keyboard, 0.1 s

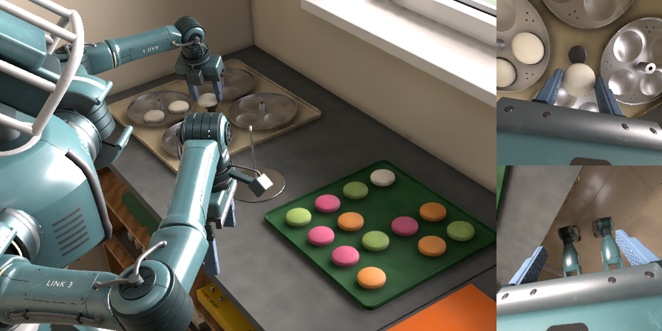R -118 830 1025, 0 100 0, -19 0 -98, 110. L -192 991 1816, 8 97 24, 96 -2 -27, 52. Base. Camera 1824, -5 55 83, 100 9 0

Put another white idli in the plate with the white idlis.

L> a18 w15 q2 x1
